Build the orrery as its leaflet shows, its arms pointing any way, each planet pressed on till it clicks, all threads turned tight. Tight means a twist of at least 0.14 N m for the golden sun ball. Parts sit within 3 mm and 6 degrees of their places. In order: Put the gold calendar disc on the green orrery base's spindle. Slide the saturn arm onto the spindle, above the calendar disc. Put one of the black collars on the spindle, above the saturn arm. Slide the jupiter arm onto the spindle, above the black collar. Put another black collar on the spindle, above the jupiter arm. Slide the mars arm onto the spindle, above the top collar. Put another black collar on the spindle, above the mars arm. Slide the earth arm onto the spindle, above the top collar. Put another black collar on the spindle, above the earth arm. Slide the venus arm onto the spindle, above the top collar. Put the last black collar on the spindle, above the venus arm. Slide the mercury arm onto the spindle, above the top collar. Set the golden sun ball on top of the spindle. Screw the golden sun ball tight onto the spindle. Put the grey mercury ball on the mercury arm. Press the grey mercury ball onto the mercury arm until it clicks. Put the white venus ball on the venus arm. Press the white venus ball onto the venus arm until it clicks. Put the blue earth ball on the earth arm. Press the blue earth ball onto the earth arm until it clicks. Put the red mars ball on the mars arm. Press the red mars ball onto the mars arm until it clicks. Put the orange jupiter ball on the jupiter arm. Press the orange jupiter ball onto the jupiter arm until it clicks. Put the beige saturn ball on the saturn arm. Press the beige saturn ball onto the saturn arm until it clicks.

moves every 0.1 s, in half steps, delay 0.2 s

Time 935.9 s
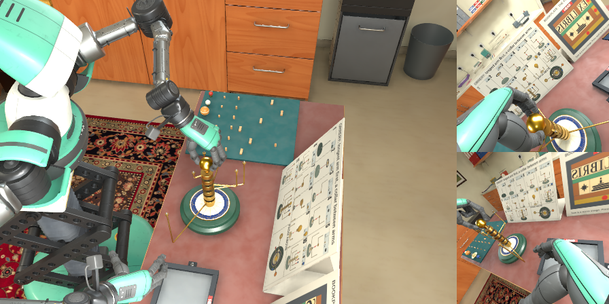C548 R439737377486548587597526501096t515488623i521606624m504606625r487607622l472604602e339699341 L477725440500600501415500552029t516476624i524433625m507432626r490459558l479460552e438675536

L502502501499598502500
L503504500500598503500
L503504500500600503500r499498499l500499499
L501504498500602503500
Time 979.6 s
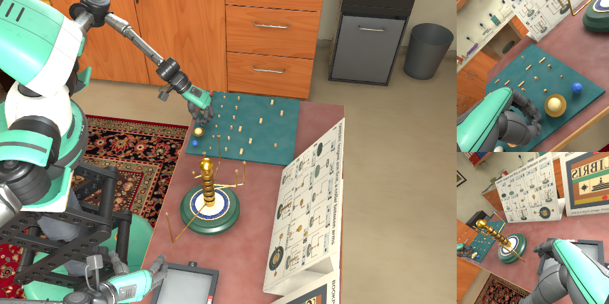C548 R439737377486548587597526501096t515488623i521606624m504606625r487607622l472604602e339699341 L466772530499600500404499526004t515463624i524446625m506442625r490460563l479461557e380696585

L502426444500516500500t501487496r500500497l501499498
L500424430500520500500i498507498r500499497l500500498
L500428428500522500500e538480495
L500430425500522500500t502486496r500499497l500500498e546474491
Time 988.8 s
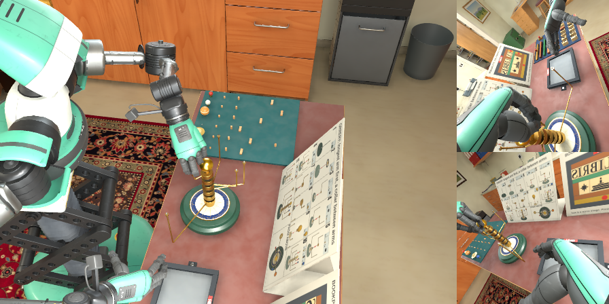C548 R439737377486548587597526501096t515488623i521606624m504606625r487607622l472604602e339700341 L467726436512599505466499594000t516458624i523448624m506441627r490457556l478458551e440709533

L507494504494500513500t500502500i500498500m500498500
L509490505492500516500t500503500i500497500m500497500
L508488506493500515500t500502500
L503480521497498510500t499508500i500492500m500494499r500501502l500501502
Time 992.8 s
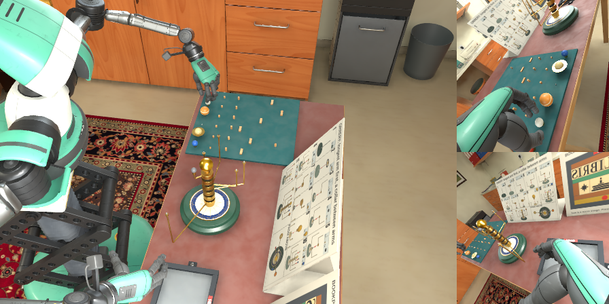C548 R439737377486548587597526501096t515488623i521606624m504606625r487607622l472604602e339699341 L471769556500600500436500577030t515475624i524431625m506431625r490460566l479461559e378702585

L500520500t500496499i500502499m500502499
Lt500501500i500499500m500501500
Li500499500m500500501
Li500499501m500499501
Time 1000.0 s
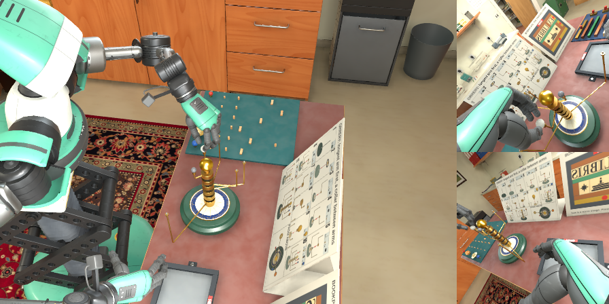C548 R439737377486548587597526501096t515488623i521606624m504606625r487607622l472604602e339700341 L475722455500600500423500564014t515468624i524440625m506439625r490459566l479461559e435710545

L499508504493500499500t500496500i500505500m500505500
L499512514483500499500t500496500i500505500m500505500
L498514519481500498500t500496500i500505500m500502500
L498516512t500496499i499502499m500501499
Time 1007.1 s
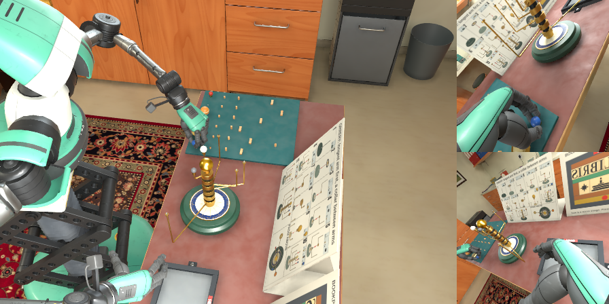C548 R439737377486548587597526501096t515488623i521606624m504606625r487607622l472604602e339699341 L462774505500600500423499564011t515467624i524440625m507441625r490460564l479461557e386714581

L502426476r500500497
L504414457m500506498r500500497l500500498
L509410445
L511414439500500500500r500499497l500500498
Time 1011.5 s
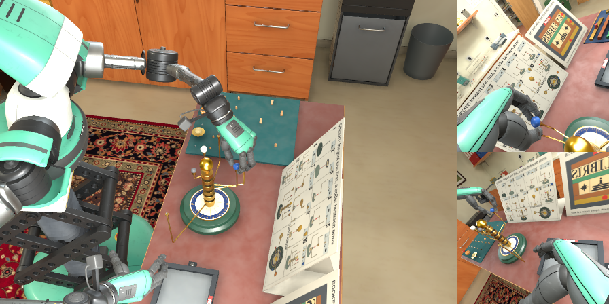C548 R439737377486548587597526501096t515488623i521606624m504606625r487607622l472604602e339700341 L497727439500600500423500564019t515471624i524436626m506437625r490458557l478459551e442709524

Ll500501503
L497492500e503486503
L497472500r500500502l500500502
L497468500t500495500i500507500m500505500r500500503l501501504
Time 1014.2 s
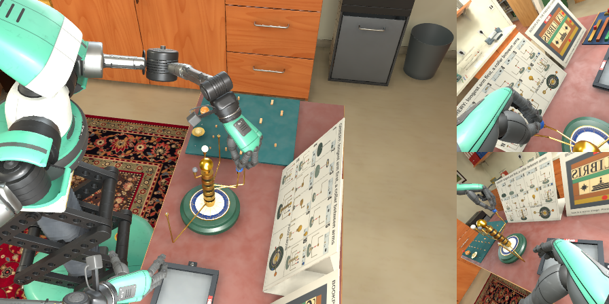C548 R439737377486548587597526501096t515488623i521606624m504606625r487607622l472604602e339700341 L500725438491600501424493564000t515459624i524451625m506445626r490459561l478460555e443706520

L482488503499502486500t500508501i501488500m500493500
L481478513498500483500i500491500m501495500r500500502l500500502
L489474529t500508500i499492499m500493500r500500502
L495482556t500508500i499492500m500493500r500500502
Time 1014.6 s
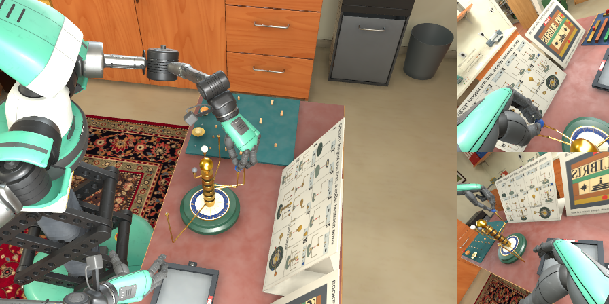C548 R439737377486548587597526501096t515488623i521606624m504606625r487607622l472604602e338700342 L498723439498600500424498565010t515465624i525441626m506440625r490459563l478460557e442707524

L496494583500500500500l500500501
L495506600r500501501e473508579
L493510606r500501501l500501501
L490512606
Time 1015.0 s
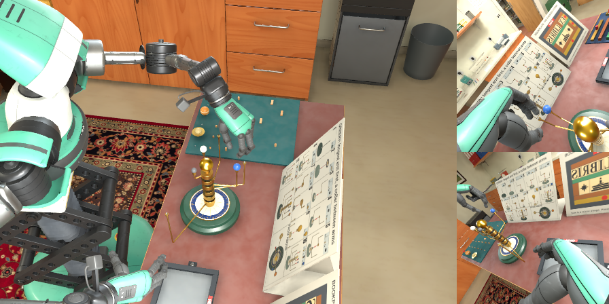C548 R439737377486548587597526501096t515488623i521606624m504606625r487607622l472604602e338700341 L496720452501600500424501564026t515473624i524432626m506433625r490459565l478460558e439708537

L487518604r500500501
L487520604
L484522604l501500500
L483526603
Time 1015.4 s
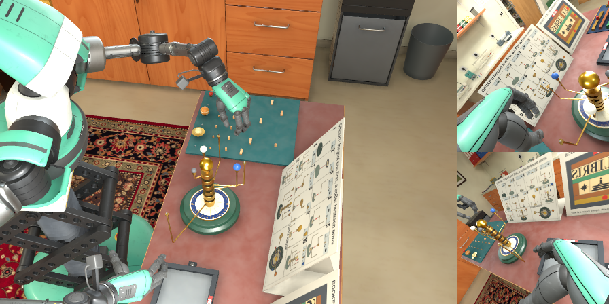C548 R439737377486548587597526501096t515488623i521606624m504606625r487607622l472604602e339699341 L494722475501600499424501564027t515474624i524432626m506432625r490460566l478461559e429712554

L481528601
L478530601e432496563
L477530600e428490559
L475532599e425488553
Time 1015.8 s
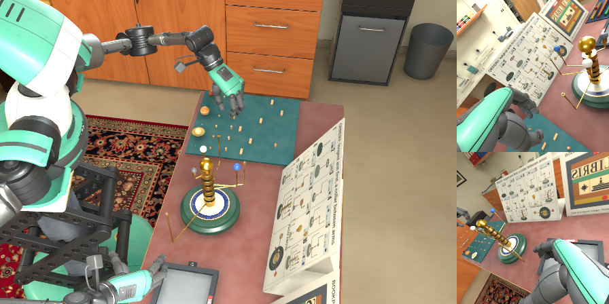C548 R439737377486548587597526501096t515488623i521606624m504606625r487607622l472604602e339700341 L490727497501600500424501565027t515474624i524432626m506432625r490459566l479461559e414713568

L475536596e425482547
L472540596
L471538595
L469540594
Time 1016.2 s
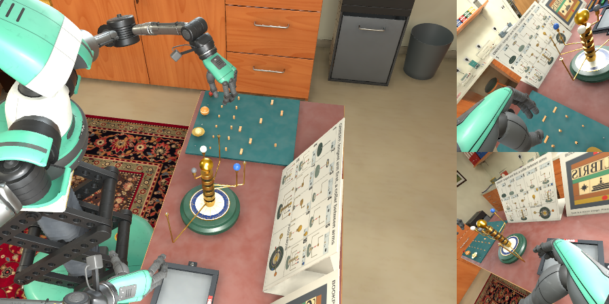C548 R439737377486548587597526501096t515488623i521606624m504606625r487607622l472604602e339700341 L484734518501600500424501565027t515474624i524432626m506432625r490459566l479461559e397710579

L469542594
L468544593
L466546591
L466548588
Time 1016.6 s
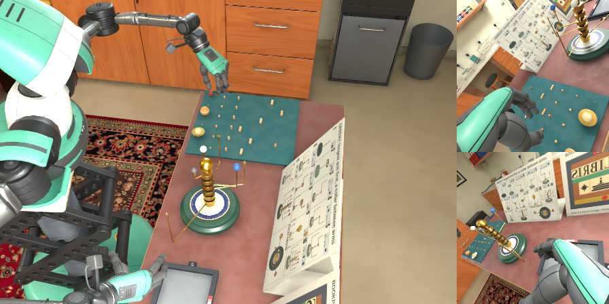C548 R439737377486548587597526501096t515488623i521606624m504606625r487607622l472604602e339700341 L477742538501600500424501565027t515474624i524432626m506432625r490459566l479461559e380701585

L464548587
L464550587
L467552584
L479552566
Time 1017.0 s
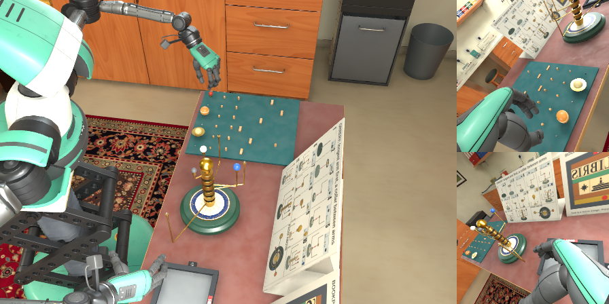C548 R439737377486548587597526501096t515488623i521606624m504606625r487607622l472604602e339700341 L470752557501600500424501565027t515474624i524432626m506432625r490459566l479461559e371690586

L498550537
L509540515
L505522504
hold
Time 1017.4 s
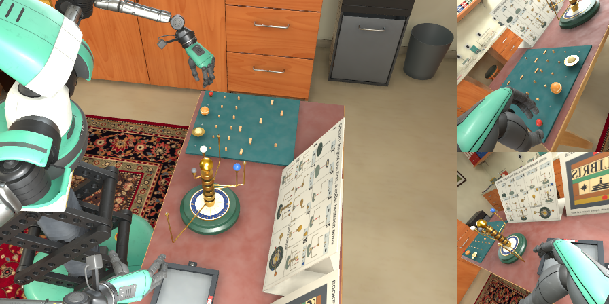C548 R439737377486548587597526501096t515488623i521606624m504606625r487607622l472604602e338700341 L467762569501600500424501565027t515474624i524432626m506432625r490459566l479461559e371691586

hold
hold
L517514498499502502500
L531528497
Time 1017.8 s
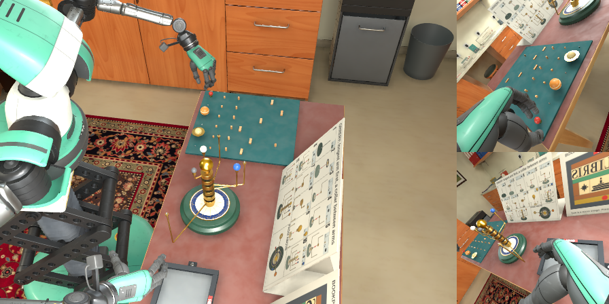C548 R439737377486548587597526501096t515488623i521606624m504606625r487607622l472604602e339700341 L467763569501600500424500565027t515474624i524432626m506432625r490459566l479461559e371691586

L532538496
L525538498t500499500i500501500
L514534499t501495499i500503499m500502499r500500499
L506528499t500499500i500502500m500501500r500501500
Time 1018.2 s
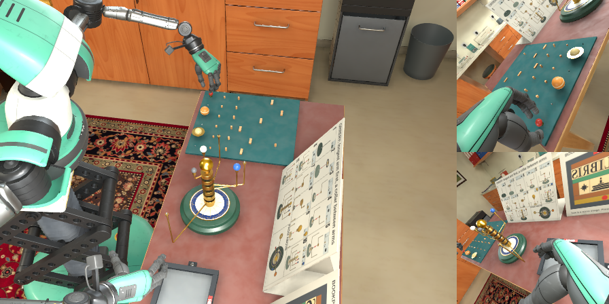C548 R439737377486548587597526501096t515488623i521606624m504606625r487607622l472604602e339700341 L473769568499600499424500565027t515474624i524432626m506432625r490459566l479461559e377701585

L500518500
L500508500
hold
hold
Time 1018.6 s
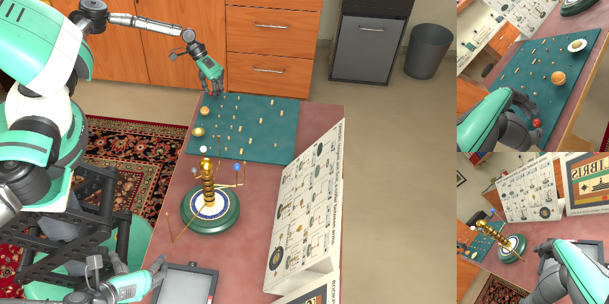C548 R439737377486548587597526501096t515488623i521606624m504606625r487607622l472604602e339700341 L474774568500600499424500565024t515472624i524434626m506433625r490460566l479461559e378703585

L500502500t500495500i500506500m500505500
L500504500
Li500506500m500505500
Lt500495500i500506500m500505500
Lt500496500i500506500m500505500
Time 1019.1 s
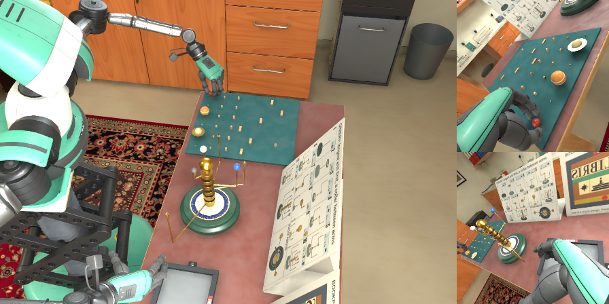C548 R439737377486548587597526501096t515488623i521606624m504606625r487607622l472604602e339700341 L474774568500600500424500565015t515469624i524439626m506438625r490460566l479461559e378703585

Lt500496500i500506500m500505500
Lt500498499i500502499m500501499
Lt501493497i499503498m500502498r500499499
Lt502488496i499505498m500503498r500500497l500500497
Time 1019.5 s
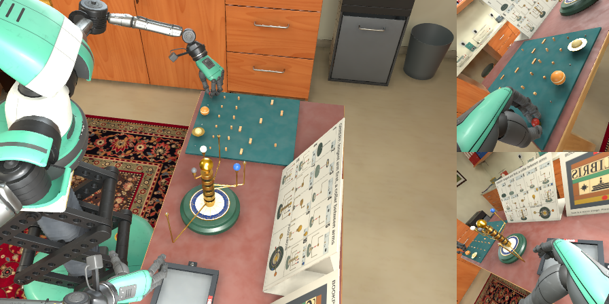C548 R439737377486548587597526501096t515488623i521606624m504606625r487607622l472604602e339700341 L474774568500600500424500565009t515467625i524444626m506442626r490460566l479461559e378703585

L500498500t502486496i498506498m500505498
L501476496i498507497r500500497l501500497
L506452484t501489497m500506498r500500497l501499498
L512446451r500500497l501499498
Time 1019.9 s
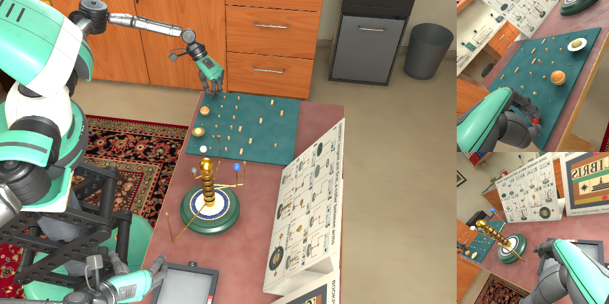C548 R439737377486548587597526501096t515488623i521606624m504606625r487607622l472604602e339700341 L474773568500600500424500565007t515464624i524444626m506441625r490460563l479461557e378702585

L519454420i499507498r500500497l500500498
L523460403r500500497l500500498
L525460401
L525460401t502488496r500499498l500499498e540522489
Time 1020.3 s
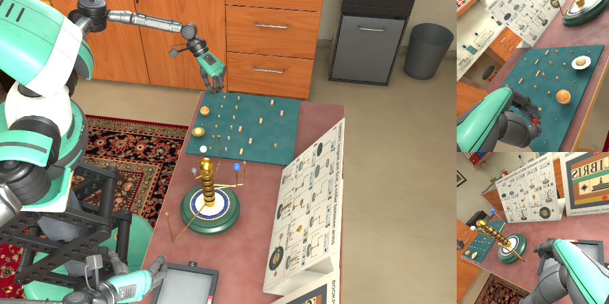C548 R439737377486548587597526501096t515488623i521606624m504606625r487607622l472604602e339700341 L477762556500600500424500565007t515465624i524444625m507442625r491460560l479460554e380703585

L525460401e548524485
L525460401e554526482
L523462403m499506497r499499499l500499499
L523462403
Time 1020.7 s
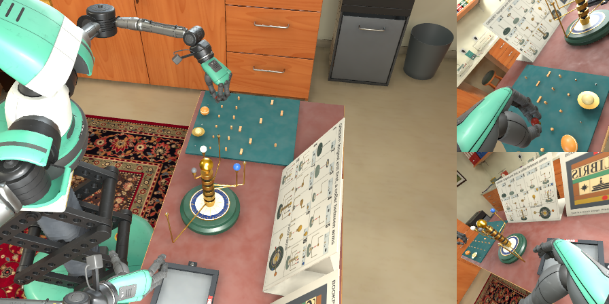C548 R439737377486548587597526501096t515488623i521606624m504606625r487607622l472604602e339699341 L483753535500600500424500565006t515464624i524444626m507442625r491459558l479459552e390709582

L523462403
L525460401r500499499
L525460401
L523462403
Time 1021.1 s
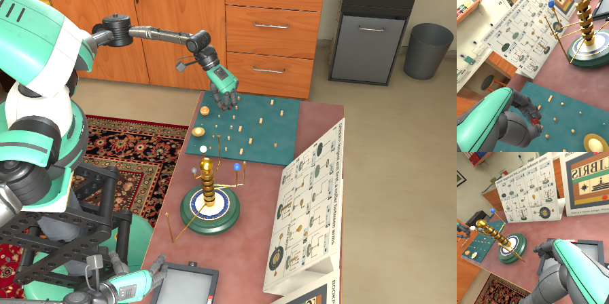C548 R439737377486548587597526501096t515488623i521606624m504606625r487607622l472604602e339700341 L488745514499600499424500565006t515464624i524444626m506442625r490459557l478458551e404715574

L522462401
L522462401
L523460403e571482436
L523460403
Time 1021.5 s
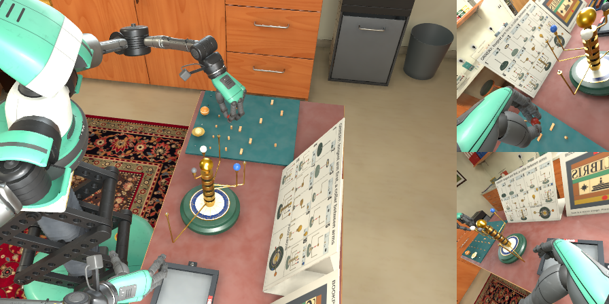C548 R439737377486548586597526501096t515488623i521606624m504606625r487607622l472604602e339700341 L493736493499600499424500565006t515464624i524444626m506442625r490458556l478458551e420716562

L523460403501500498500
L523462403
L522462401
L519466402
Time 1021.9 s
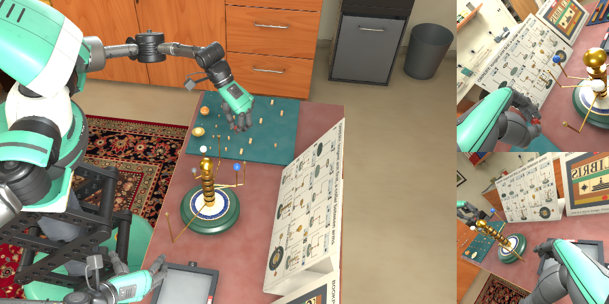C548 R439737377486548587597526501096t515488623i521606624m504606625r487607622l472604602e339700341 L499727472499600500424499565006t515464624i524444626m506442625r490458556l478458551e434711546

L514472408
L500492428
L487512450
L488514477
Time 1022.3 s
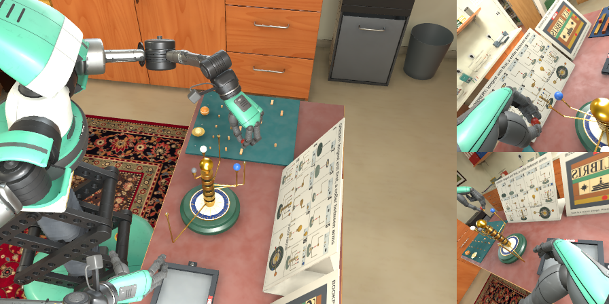C548 R439737377486548587597526501096t515488623i521606624m504606625r487607622l472604602e338700341 L503720451499600500424499565006t515464624i524444626m506442625r490458556l478458551e441706530

hold
hold
hold
L503506497
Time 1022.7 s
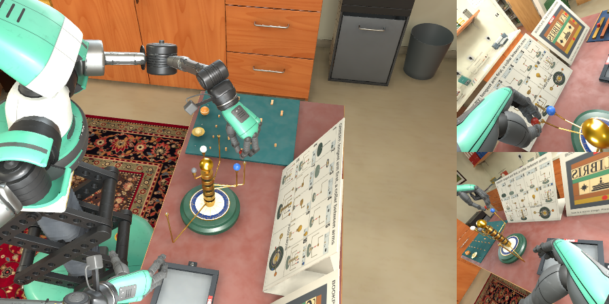C548 R439737377486548587597526501096t515488623i521606624m504606625r487607622l472604602e338700341 L501722447500600500424500565006t515464624i524444626m506442625r490458556l478458551e441707529

L504512493
L505516491
L506514492
L507512495
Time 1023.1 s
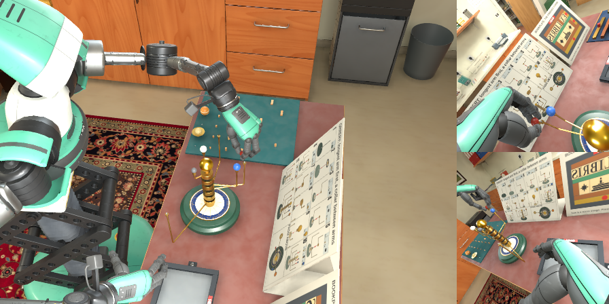C548 R439737377486548587597526501096t515488623i521606624m504606625r487607622l472604602e338700341 L501724446500600500424500565006t515464624i524444626m506442625r490458556l478458551e442707528

L504510498
L503510500
L504510501e500492503
L503510500e500494503
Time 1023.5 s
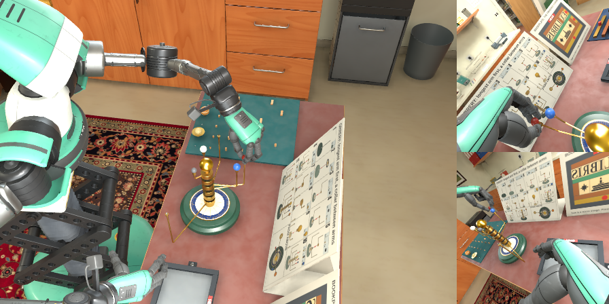C548 R439737377486548587597526501096t515488623i521606624m504606625r487607622l472604602e338700341 L503726445500600500424500565006t515464624i524444626m506442625r490458556l478458551e442708527

L500508500
hold
hold
Lt502492498i498506498m500504499r500499499
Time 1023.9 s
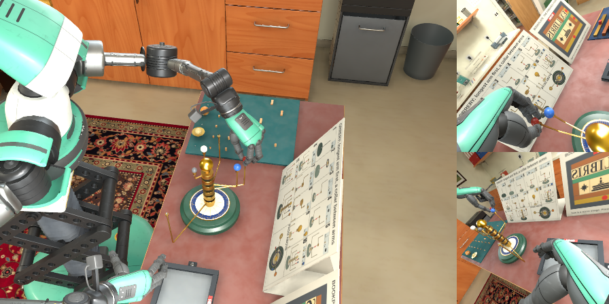C548 R439737377486548587597526501096t515488623i521606624m504606625r487607622l472604602e339700341 L503727445500600500424500565006t515464624i524444626m506442625r490458556l478458551e441708528

Lt501497499i499502499m500501499r500499500
Lt500501500i500499500m500499500r500501500
Lt500501500r500501500
Lt500502500i500498500m500498500
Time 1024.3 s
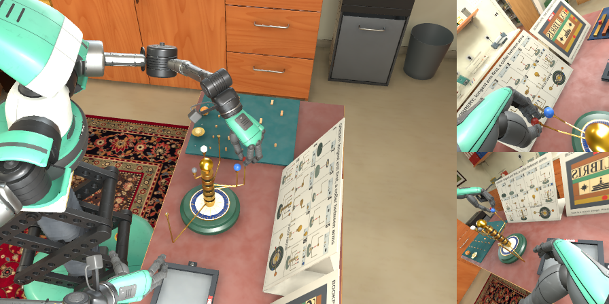C548 R439737377486548587597526501096t515488623i521606624m504606625r487607622l472604602e339700341 L503727445500600500424500565007t515465624i524444626m506442625r490457556l478458551e441708528

Lt500502500i500497500m500497500
Lt500505500i500493500m500494500r500500502l500501501
Li500493500m500496500r500501504l500502504
Lt500503500l500501503
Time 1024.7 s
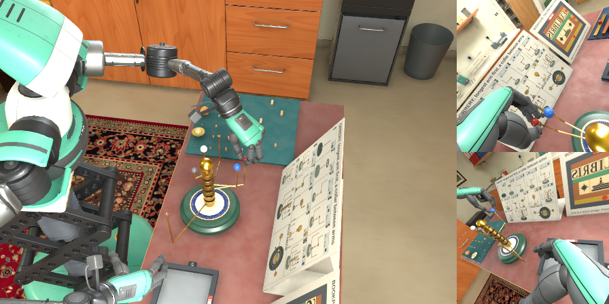C548 R439737377486548587597526501096t515488623i521606624m504606625r487607622l472604602e339700341 L503727445500600500424500565013t515468624i524441626m506439625r490459556l478458551e441708528

Lr500501506l501501506
L499500502
L499482502r500500504
L497468500t500497500i500504500m501502500r500500503l500500502
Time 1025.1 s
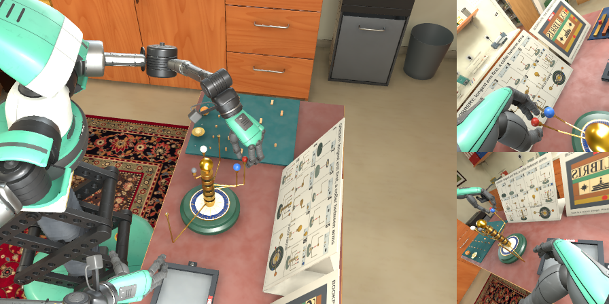C548 R439737377486548587597526501096t515488623i521606624m504606625r487607622l472604602e339700341 L503727445500600500424500565021t515471624i524435626m506436625r490460562l479460556e441708528

L497478500t500495500i500506500m501504500
hold
L500506500t500496500i500506499m500504500
L502508501t500496500i500506499m500504500
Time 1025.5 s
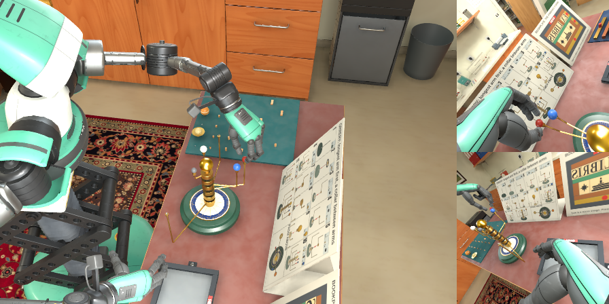C548 R439737377486548587597526501096t515488623i521606624m504606625r487607622l472604602e339700341 L502723445500600500424500565014t515468624i524439626m507438625r490460566l479461559e442706527

L506512502499500504500t500496500i500505500m500504500
L512514502500500510500t500496500i500504500m500505500
L514514501497500513500t500496500i500504500m500505500
L516514503498500512500t501500500i499501500m499500500
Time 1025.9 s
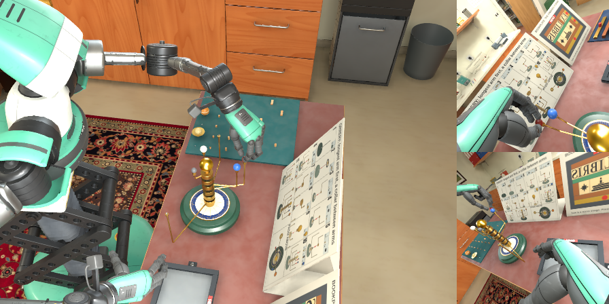C548 R439737377486548587597526501096t515488623i521606624m504606625r487607622l472604602e339700341 L503724445497600499424498565005t515464624i524445625m507443625r490460566l479460559e442706526

L509516502499500507500t501494498i499502499m499501499r500500499
L502516501t501492497i499502499m499502498r500500498l500500498
L499516502i499503499m500503499r500500497
L499518502i499504499m500504498r500500497l500500497
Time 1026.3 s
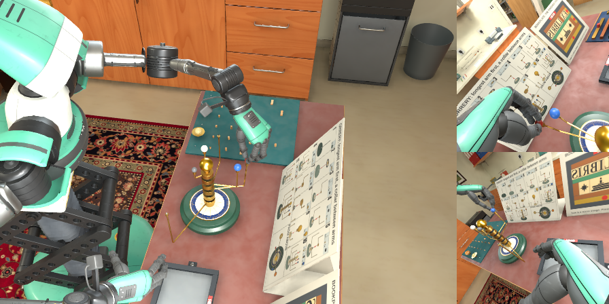C548 R439737377486548587597526501096t515488623i521606624m504606625r487607622l472604602e339700341 L505726446490600498425494565002t515463624i524446625m506444625r490460566l479460559e442706524

L499520502m500505498r500500497
L499522502t501493498i499505498m500506497l501499498
L497522500t502491497i499505498r500499498l501499498
hold
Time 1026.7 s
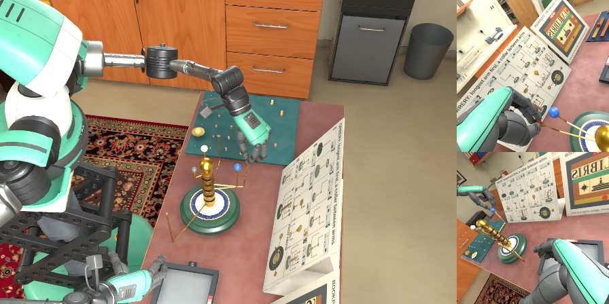C548 R439737377486548587597526501096t515488623i521606624m504606625r487607622l472604602e339700341 L506728446491600498425495565002t514462624i524446626m506444625r490460562l478460556e442707525

Lt502489497i498506498m500508497r500499497l500500498
Lt502488497l500500498
hold
Lt502487496i498507498m499509496r499499498l500499498
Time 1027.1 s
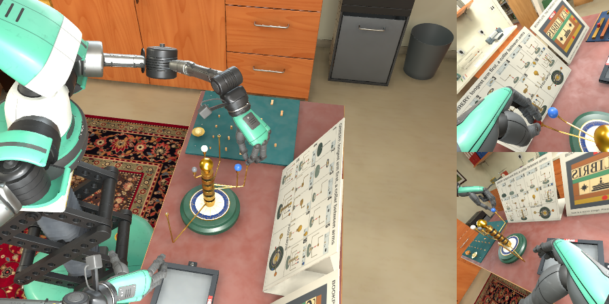C548 R438737377486548587597526501096t515488623i521606624m504606625r487607622l472604602e339700341 L505727446491600498424495565001t514462624i524447625m506444625r491459559l479459554e442707525

L500526500t502486495i498507497m499507496
L500530500
Lr500499499l500500499
hold
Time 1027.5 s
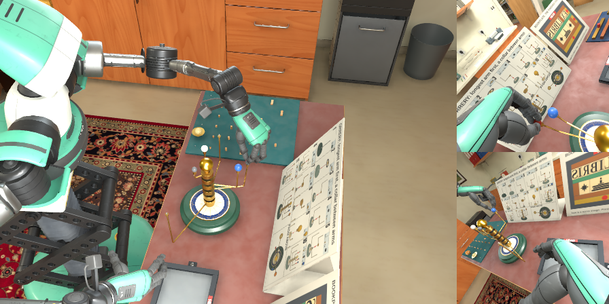C548 R438737377486548587597526501096t515488623i521606624m504606625r487607622l472604602e339700341 L505727445491600498424495565001t513462624i523447625m506444626r490458557l478459552e442707525

hold
L502518501
L503510503t502490497i499505499m500506498
L503506503t501497499i500502499m500502499
